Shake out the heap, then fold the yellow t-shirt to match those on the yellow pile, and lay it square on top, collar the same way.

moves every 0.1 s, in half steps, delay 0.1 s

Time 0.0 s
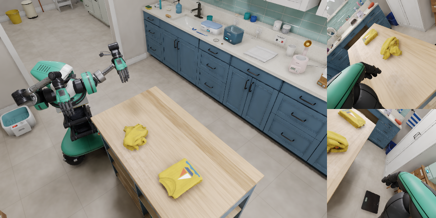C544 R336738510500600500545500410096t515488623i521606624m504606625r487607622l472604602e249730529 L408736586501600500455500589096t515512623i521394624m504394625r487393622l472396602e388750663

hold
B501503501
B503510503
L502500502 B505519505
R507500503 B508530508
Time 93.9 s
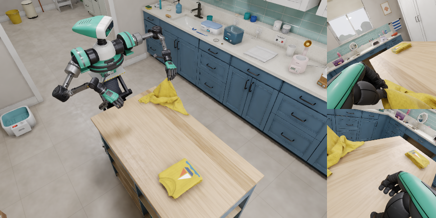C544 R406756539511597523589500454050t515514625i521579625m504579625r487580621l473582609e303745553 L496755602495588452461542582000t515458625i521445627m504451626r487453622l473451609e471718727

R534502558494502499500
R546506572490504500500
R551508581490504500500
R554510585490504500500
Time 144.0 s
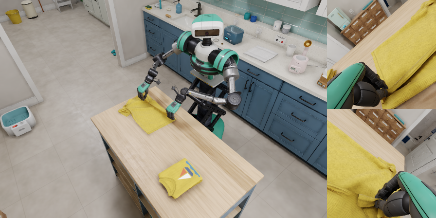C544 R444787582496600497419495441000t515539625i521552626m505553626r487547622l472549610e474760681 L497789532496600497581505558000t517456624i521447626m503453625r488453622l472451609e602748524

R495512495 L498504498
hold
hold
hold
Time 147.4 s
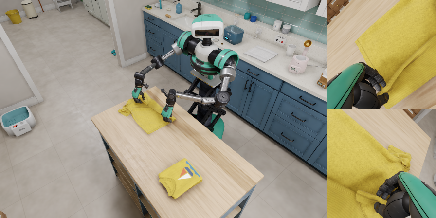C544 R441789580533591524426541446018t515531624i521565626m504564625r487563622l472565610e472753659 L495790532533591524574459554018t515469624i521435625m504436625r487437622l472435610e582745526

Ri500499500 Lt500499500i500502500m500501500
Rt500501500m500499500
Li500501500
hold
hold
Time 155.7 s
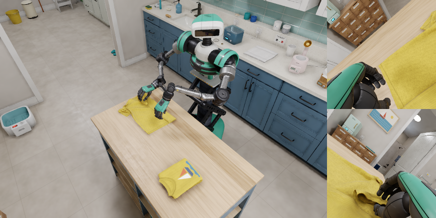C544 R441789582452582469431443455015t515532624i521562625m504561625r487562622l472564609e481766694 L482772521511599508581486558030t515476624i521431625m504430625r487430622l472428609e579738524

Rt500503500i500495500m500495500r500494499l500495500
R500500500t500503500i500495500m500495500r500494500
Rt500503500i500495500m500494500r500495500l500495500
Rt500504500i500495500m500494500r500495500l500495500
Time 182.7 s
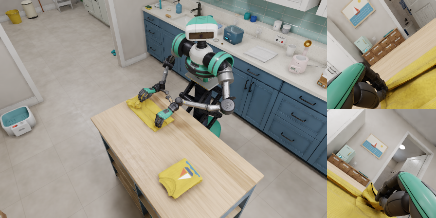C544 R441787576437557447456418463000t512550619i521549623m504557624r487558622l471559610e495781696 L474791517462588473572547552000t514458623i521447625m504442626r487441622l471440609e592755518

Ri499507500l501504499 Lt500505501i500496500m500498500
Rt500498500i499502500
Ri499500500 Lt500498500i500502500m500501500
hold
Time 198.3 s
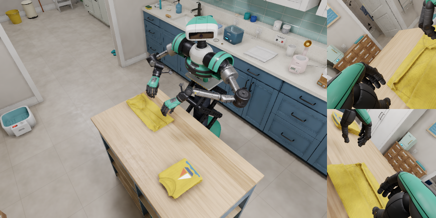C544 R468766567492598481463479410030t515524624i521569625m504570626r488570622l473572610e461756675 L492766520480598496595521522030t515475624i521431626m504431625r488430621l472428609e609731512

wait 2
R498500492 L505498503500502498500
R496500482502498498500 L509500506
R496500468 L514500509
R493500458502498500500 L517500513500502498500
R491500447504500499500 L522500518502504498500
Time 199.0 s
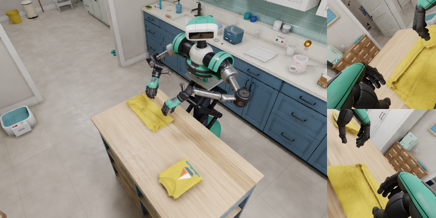C544 R467766564493598482464480409030t515524624i521569625m504570626r488570622l473572610e461757672 L494766521480598495596520521030t515475624i521431626m504431625r488430621l472428609e610731512

R489502439504500499500e497490437 L524502519502504498500
R490504431504498499500 L527506521501504496500
R489504427504498499500 L527506521501504496500
R491506426504498497500 L524506519501504496500
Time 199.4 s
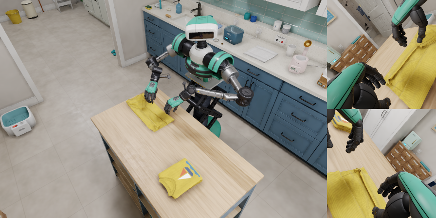C544 R465766552494599485464483408030t515524624i521569625m504570626r488570622l473572610e461755659 L499766525482598497597518519030t515475624i521431626m504431625r488430621l472428609e614729513

R494508430504498499500 L522508516499506496500
R494508432504498499500 L517510511499506496500
R495508434504500499500 L512510510501506496500
R497512435504500499500 L506512507
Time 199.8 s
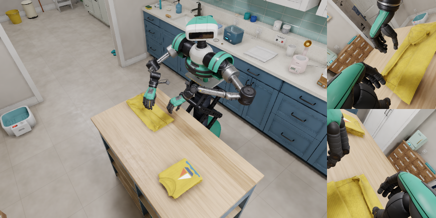C544 R464768537496599488465488407030t515524624i521569625m504570626r488570622l473572610e463753645 L503768528485599497598516515030t515475624i521431626m504431625r488430621l472428609e617728514

R499516437504500499500 L501516506502502498500
R499520435 L496524509
R501528434502500500500 L490532512
R504534438502500498500 L487538515
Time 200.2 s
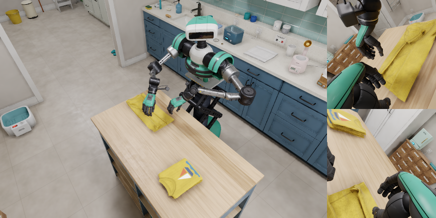C544 R464771524497600492466491407030t515524624i521569625m504570626r488570622l473572610e468749633 L504771530487599498598514514030t515475624i521431626m504431625r488430621l472428609e617729514

R504538442502500498500 L487542517
R502542453502500500500 L489544517
R503544463502500500500e522484467 L491546514
R501542477e509482482 L491544508
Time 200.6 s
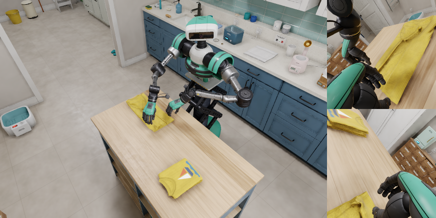C544 R465779512498600494466494406030t515524624i521569625m504570626r488570622l473572610e475747622 L501780533487599498598513513030t515475624i521431626m504431625r488430621l472428609e614733514

R500538488e500486490 L495542505
R499538494e499492496 L496536503
R499536496500500500500e499494496 L496534503
R500530498e500496498 L496528499
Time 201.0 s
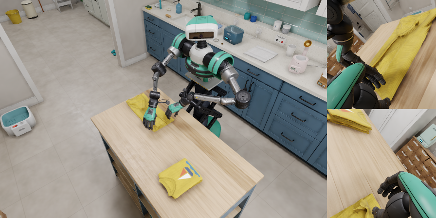C544 R465788509498600495466495406030t515524624i521569625m504570626r488570622l473572610e477744619 L500789534487599499598513513030t515475624i521431626m504431625r488430621l472428609e612737514

R500526498e502500500 L498524498
R500518500e500498500 L498516500
R500514500e498496500 L500512500
L500506500
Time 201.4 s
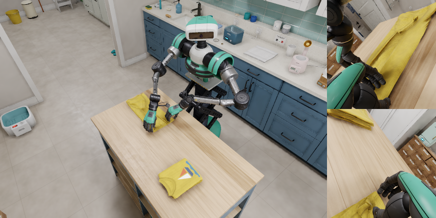C544 R465793508498600495466495406030t515524624i521569625m504570626r488570622l473572610e477743619 L499794534487599498598514513030t515475624i521431626m504431625r488430621l472428609e611739514

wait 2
Rt500500501
Lt500501500
R500506500504500499500t500504501i500495500m500494500r500495500l500496500 L500502500500500498500t500495500i500506500m500505500r500505500l500505500
R498508500509500496500t500506500 L500504500499500496500
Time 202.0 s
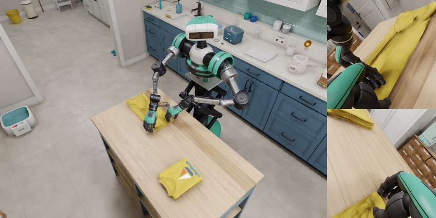C544 R465793508498600495466495406030t515524625i521569625m504570626r488570622l473572610e477742618 L499795534486599498598514513029t515475624i521431626m504431625r488430621l472428609e611739514

R498508500511500496500t500506500i500494500m500494500r500495500l500496500e514482481 L498504498501500496500i500506500m500505500r500505500l500505500
R498508500509500496500t500507500i500494500m500494500r500495500l500495500e511480483 L498504498501500496500t500495500i500506500m500505500r500505500l500506500
R498506498506500499500t500507500i500494500m500494500r500495500l500495500e506484489 Li500506500m500505500r500505500l500506500
Rt500508499i500494499m500494499r500494500l500494500e503492493 Lt500496500i500507500m500505500r500505500l500506500
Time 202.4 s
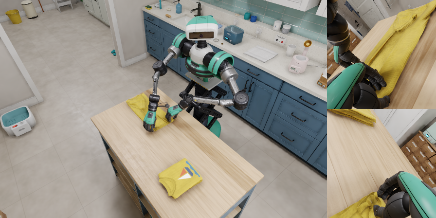C544 R465794508501600502466502406018t515529625i521562626m504562626r488563622l473566610e479739615 L499795534489599499599511513018t515470624i521438626m504437626r488436622l472435610e610739514

Rt500502499i500494500m500494500r500494500l500494500 Lt500495500i500507500m500506500r500505500l500506500
Ri500495500m500495500r500494500l500494500 Lt500495500i500508499m500506500r500505500l501506500
R500506500i500495500m500495500r500494500l500494500e496492499 Lt500495500i500509499m500506500r500505500l501506500
Ri500494500m500494500r500494500l500494500e493488497 Lt500495500i499509498m500506499r500505500l500506500
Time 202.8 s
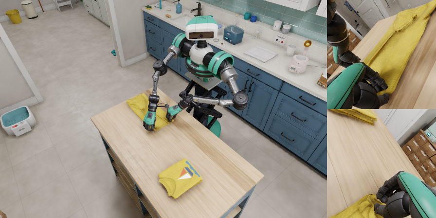C544 R465794508501600503466503406007t515532625i521555626m504554626r488556622l473558610e479738614 L499795534489599498599511513007t515465625i522444627m504442626r488443622l472443610e610739514

Ri500494500m500494500r500494500l500494499 Lt500494500m500507499r500505500l500506499
Ri500494499r500495499l500494499 Lt500493499m500502499r500505500
Rt502520494i499490496m500495497 Lt500492499i500503499m500502499r500505500
Rt504537483i498482491m501491494 Lt502477491i499513495m501507497
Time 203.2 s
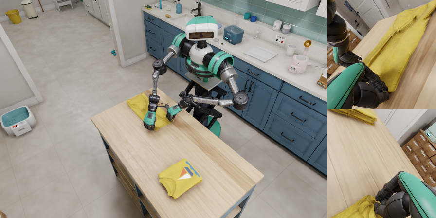C544 R465794508501600503466503406001t515532624i521549625m504548626r487548622l472551609e479736614 L499795534489599498599511513001t515463626i521449626m503446626r488449622l472450609e610739514

Rt507547472i497476486m501488492 Lt504461479i497522489m501512494
Lt507450467i496530484m501516492
hold
Rt508543473i497475486m501486492
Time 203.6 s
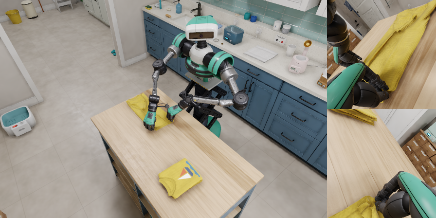C544 R465794508501600503466503406000t514538623i521548625m505548625r487547621l472549609e479736614 L499795534489599498599511513000t516461625i522448626m505447625r488453622l472451609e610739514

Rt508543473i497474485 Li496530483
Rt508543473m502485492
R498496500t508543473i496474485 L500498500
R498488502 L500488500
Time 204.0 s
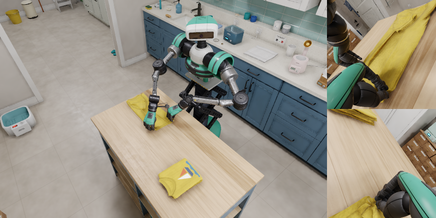C544 R465794508501600503466503406000t514540623i521548625m503548625r487547621l472549609e479736614 L499795534489599498599511513000t517461625i522448626m509448625r488453622l472451609e610739514

R498476502t508543472 L498476500
R499466504t508543472 L496466503e495484495
R497462505 L495464505
R495464507498500500500e482478512 L495464505
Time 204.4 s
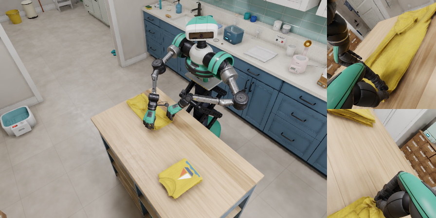C544 R465790509501600503466503406000t514541623i522548625m503548626r487547621l472549609e477734615 L499791534490599499599510513000t517461625i522448626m509448625r488453622l472451609e609738514

R493466507496500501500 L493464507
R494466509 L494464509
R494472509498500500500 L494470509
R495476507498500500500 L493478507
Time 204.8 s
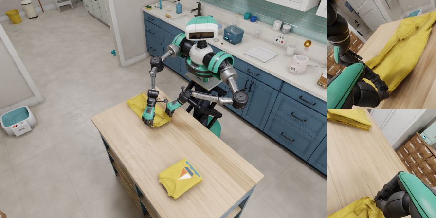C544 R464783510500600501466501406000t514541623i522548625m503548626r487547621l472549609e473731618 L497784535490599499599511513000t517461625i522448626m509448625r488453622l472451609e608736513

L497486505
hold
R500500500
hold
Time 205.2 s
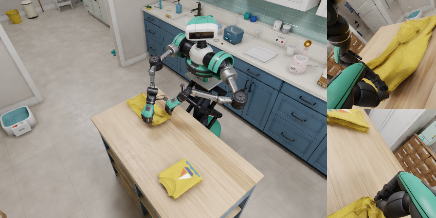C544 R463780511500600500466500406000t514541623i522548625m503548626r487547621l472549609e471730619 L497780537490599499599511513000t517461625i522448626m509448625r488453622l472451609e607736513

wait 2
R498494502 L498496502
R497488505 L497488505
R493480507500500498500 L496480509
R492476510 L494476511
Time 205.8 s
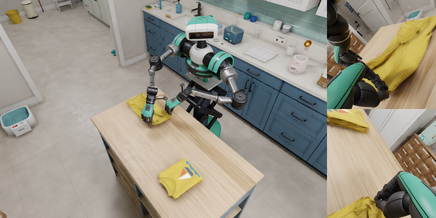C544 R463779511500600500466500406000t514541623i522548625m503548626r487547621l472549609e471730620 L496779537490599499599511513000t517461625i522448626m509448625r488453622l472451609e606736512

R488472513497500496500 L491472514
R487468515 L490466518
R482462520499502496500 L486462523
R478460523499500496500 L483460526
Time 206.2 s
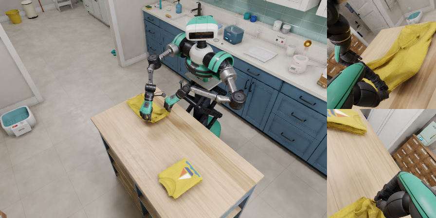C544 R461774514502600499466500406000t514541623i522548625m503548626r487547621l472549609e468728623 L495774539489599499599511514000t517461625i522448626m509448625r488453622l472451609e603735512

R475460528499500494500 L480460531
R472462532499500494500 L477462535500500498500
R469464537498500492500e475486536 L473466538
R467468539496500493500 L470468541498500498500
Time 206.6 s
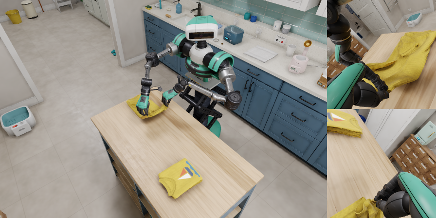C544 R456766519506600498466500406000t514541623i522547625m503548626r487547621l472549609e464726628 L491766545490599498599510514000t517461625i522448626m509448625r488453622l472451609e595736511

R464472544496500493500 L467472546496500501500
R461474549496500491500 L463474550494500501500e426494509
R458476552498500490500 L462476553496500499500e423490512
R458480554498500490500 L460478553496500499500
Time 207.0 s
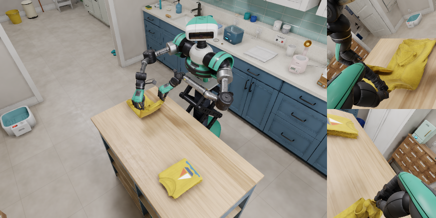C544 R448759528511599495466499406000t514541623i522547625m503548626r487547621l472549609e458725637 L484760554490599496599510513000t517461625i522448626m509448625r488453622l472451609e581736512

R458484554498500490500 L460482553496500499500
R458488554496500491500 L460486553494498501500
R459492551496500493500 L460492553494498501500
R459498551498500492500 L460498553496500499500
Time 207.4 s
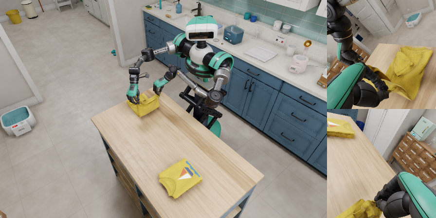C544 R440756538518598493466500406000t514541623i522547625m503548626r487547621l472549609e455726646 L475756565491599493599510514000t517461625i522448626m509448625r488453622l472451609e565734516

R459502551498500490500e492506540 L461504551496500499500
R459506549496500491500e492506540 L461506551494500499500
R459512549496500491500e494508540 L461512551494500501500
R461516551498500490500 L461514551494500501500
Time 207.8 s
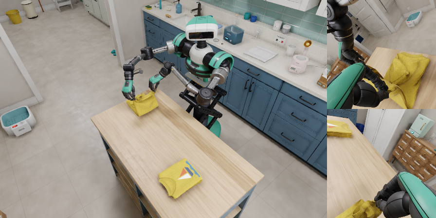C544 R431756548523597491465500406000t514541623i522547625m503548626r487547621l472549609e452727655 L467757575492599489599510513000t517461625i522448626m509448625r488453622l472451609e552733523

R461516549498500492500 L463516548494498499500
R463520546496500493500 L463518546
R464522544496500491500 L466522544496500501500
R468522541496500491500 L468524541494500501500e465496538
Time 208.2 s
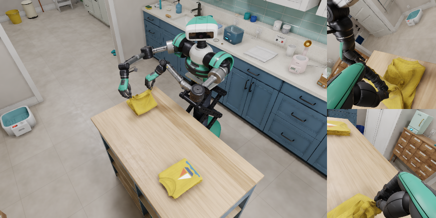C544 R423760558529595489466500406000t514541623i522547625m503548626r487547621l472549609e452730662 L459760585492599485599510514000t517461625i522448626m509448625r488453622l472451609e541733532

R469526539498500492500 L470526541494500499500
R471530539498500492500 L471528539494500499500
R473534536496500493500 L472534534
R474538534496500493500 L474538532496498501500
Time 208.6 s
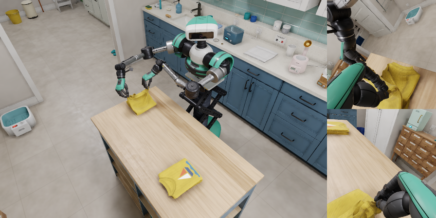C544 R417765566535593487466500406000t514541623i522547625m503548626r487547621l472549609e452733666 L452766593493598481599510513000t517461625i522448626m509448625r488453622l472451609e534733540

R476540532496500493500 L476540532494498501500e477496535
R477542529498500492500 L478540531494500499500e479494535
R479538527499500494500 L481536524494500499500
R484534522499500494500 L484534522
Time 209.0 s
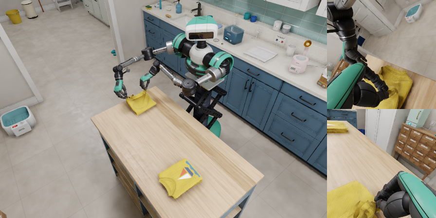C544 R412773573540590485466500406000t514541623i522547625m503548626r487547621l472549609e453737668 L447774599493597477599510514000t517461625i522448626m509448625r488453622l472451609e529733547

R487530517 L487532517496500501500
R490528512499500496500 L489528515
R492524510 L492522512498500500500
R494520509498500498500 L494520509498500500500
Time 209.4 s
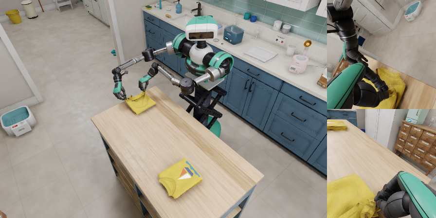C544 R409780577543589485466500406000t514541623i522547625m503548626r487547621l472549609e453739667 L444781603494596474599510513000t517461625i522448626m509448625r488453622l472451609e527736553

R495514507 L495516507
R495510507 L497510505
R498504502 L498504502
L500502500
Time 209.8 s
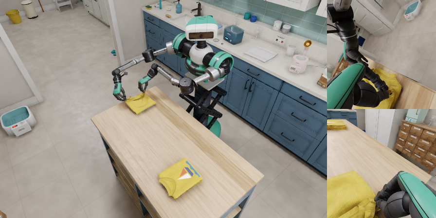C544 R408783578544588484466500406000t514541623i522547625m503548626r487547621l472549609e454741667 L443784605494596473599510513000t517461625i522448626m509448625r488453622l472451609e526737555

hold
hold
hold
hold
R500500500
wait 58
Ri496475485
hold
hold
hold
hold
hold
hold
hold
hold
hold
hold
hold
hold
hold
hold
hold
hold
hold
hold
hold
hold
hold
hold
hold
hold
hold
hold
hold
hold
hold
hold
hold
hold
hold
hold
hold
hold
hold
R504494497 L504494497
R505486495 L507488493
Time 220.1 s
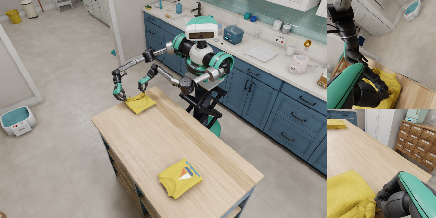C544 R407784578544588484466500406000t514541623i521547625m503548626r487547621l472549609e454741667 L442784605493596473599510513000t517461625i522448626m509448625r488453622l472451609e526737555

R510478490 L510478488
R513472485500500498500 L513472485
R518466480e496484501 L516464480500498500500
R521460475 L521460475
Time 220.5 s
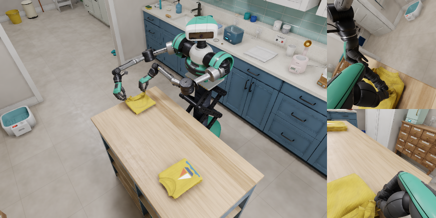C544 R409780576544588484466500406000t514541623i521547625m503548626r487547621l472549609e453740667 L444781603493596473599510513000t517461625i522448626m509448625r488453622l472451609e527736553

R523458471 L523458473e512476467
R524460468 L527460470
R526460466 L526460468
R526462468 L526462466498500498500
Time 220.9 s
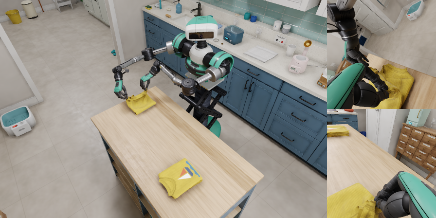C544 R414772571544588484466500406000t514541623i521547625m503548626r487547621l472549609e453736666 L449772597493596473598511514000t517461625i522448626m509448625r488453622l472451609e530732546

R528462466 L525462464
R527460464 L527462464
R529464461 L529464463
R529466461 L531466461
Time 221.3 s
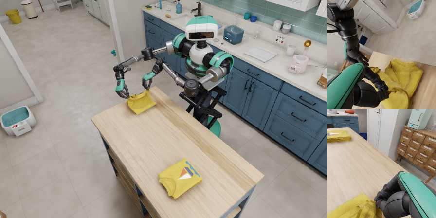C544 R419764564544588484466500406000t514541623i521547625m503548626r487547621l472549609e452734663 L454765590494596472598510514000t517461625i522448626m509448625r488453622l472451609e534729539

R531472461 L530472459
R532476459500502500500 L530478459
R532484459 L532484459e535490462
R532492459 L532490459
